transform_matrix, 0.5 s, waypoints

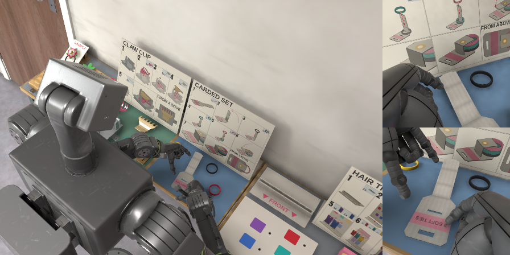R 383 -45 17, -14 53 -84, 99 7 -11, 39, tips 13 4 104, 13 74 105, 5 36 63, -8 34 56, -18 33 50. L 455 26 49, 5 -55 -83, -100 -8 -1, 61, tips 12 11 103, 13 -89 104, 5 -36 62, -8 -34 56, -18 -32 50. Base. Camera -175 -412 1275, 51 33 -79, 62 -78 7
right matrix: 0.000 0.991 -0.135 0.383 0.844 0.073 0.532 -0.045 0.536 -0.114 -0.836 0.017; gripper: 0.039; thumb: 0.013 0.004 0.104; index: 0.013 0.074 0.105; middle: 0.005 0.036 0.063; ring: -0.008 0.034 0.056; little: -0.018 0.033 0.050
left matrix: 0.061 -0.997 0.051 0.455 -0.830 -0.079 -0.553 0.026 0.555 -0.008 -0.832 0.049; gripper: 0.061; thumb: 0.012 0.011 0.103; index: 0.013 -0.089 0.104; middle: 0.005 -0.036 0.062; ring: -0.008 -0.034 0.056; little: -0.018 -0.032 0.050
base: 0.000 0.000 0.000

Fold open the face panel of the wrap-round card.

right matrix: 0.006 0.990 -0.143 0.382 0.846 0.072 0.528 -0.046 0.533 -0.124 -0.837 0.013; index: 0.011 0.075 0.105; middle: 0.005 0.037 0.063
left matrix: 0.277 -0.958 0.069 0.454 -0.703 -0.251 -0.665 0.000 0.655 0.136 -0.743 0.026; middle: 0.005 -0.037 0.061; little: -0.017 -0.032 0.050
